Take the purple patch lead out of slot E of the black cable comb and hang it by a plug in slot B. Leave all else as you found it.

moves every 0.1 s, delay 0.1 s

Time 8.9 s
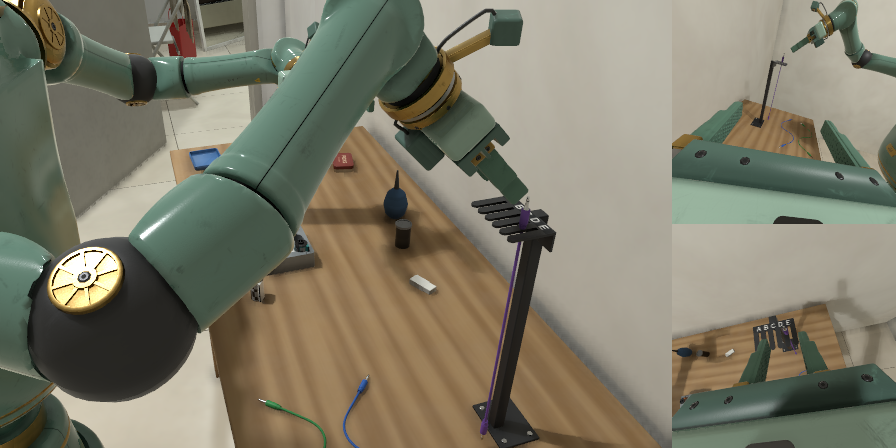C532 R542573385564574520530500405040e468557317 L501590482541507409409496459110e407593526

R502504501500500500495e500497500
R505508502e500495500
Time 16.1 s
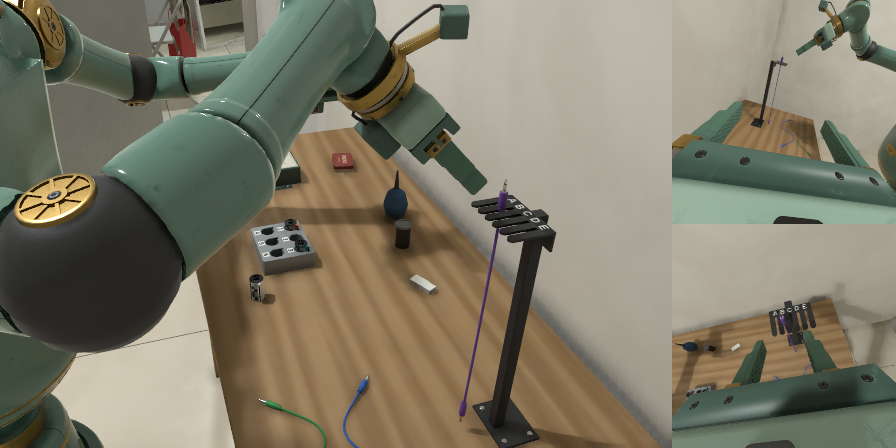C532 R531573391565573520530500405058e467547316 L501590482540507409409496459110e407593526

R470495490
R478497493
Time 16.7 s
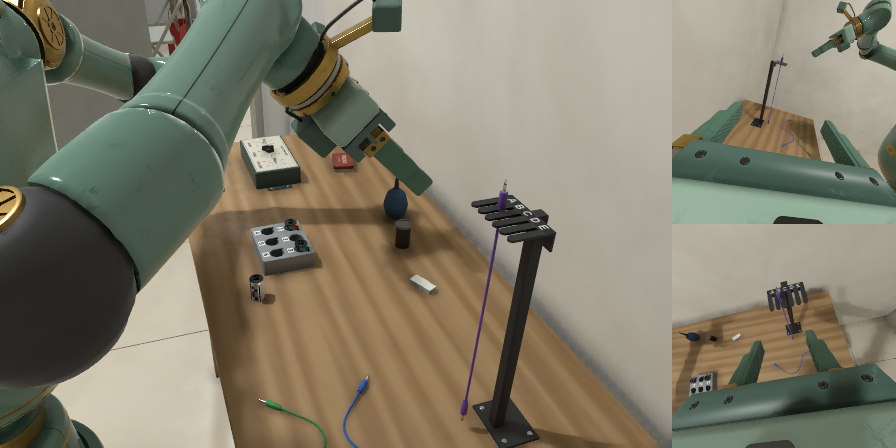C532 R518571387565573520530500405058e463544307 L501590482541507409409496459110e407593526

hold
hold
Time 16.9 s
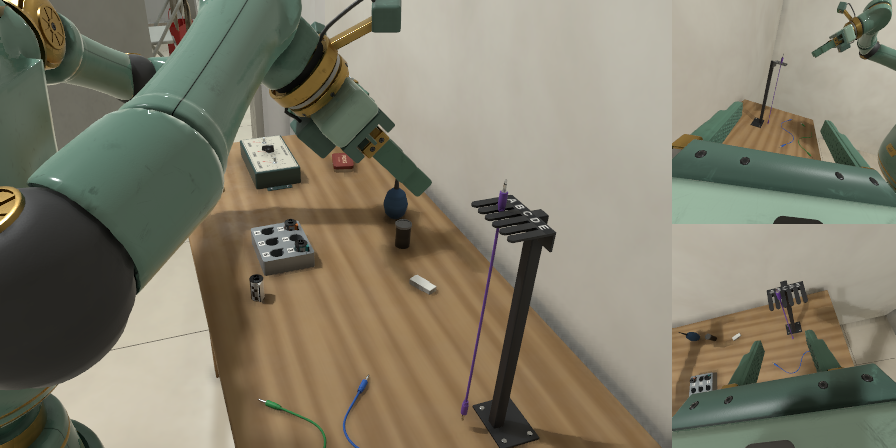C532 R518571387565573520530500405058e463544307 L501590482541507409409496459110e407593526

hold
hold
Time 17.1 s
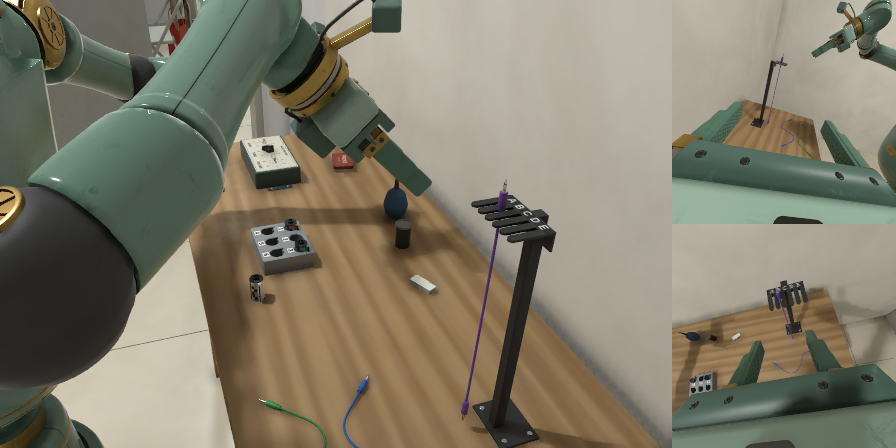C532 R518571387565574520530500405058e463544307 L501590482541507409409496459110e407593526

hold
hold
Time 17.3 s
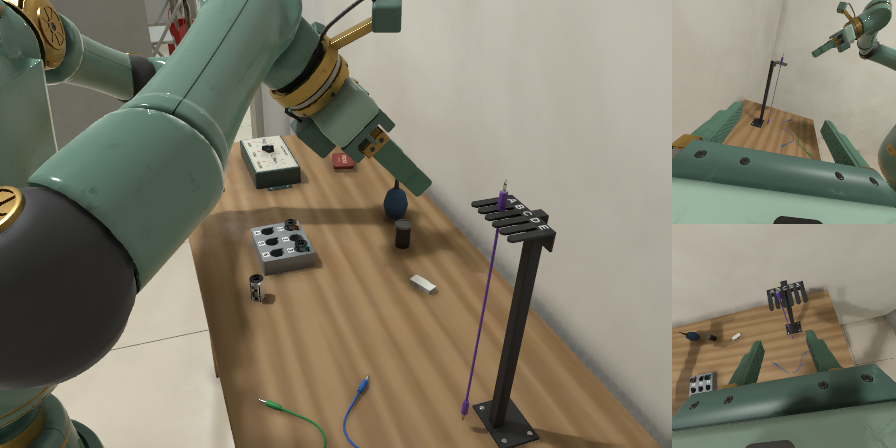C532 R518571387565574520530500405058e463544307 L501590482541507409409496459110e407593526

hold
hold
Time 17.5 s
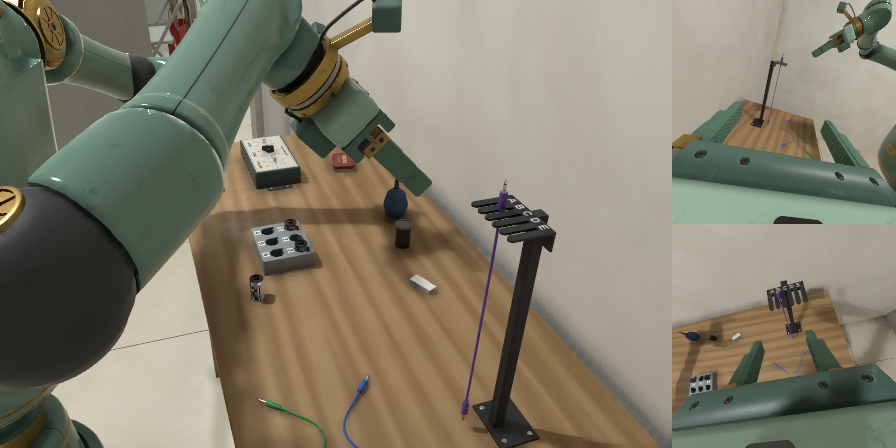C532 R518571387565574520530500405058e463544307 L501590482541507409409496459110e407593526

done
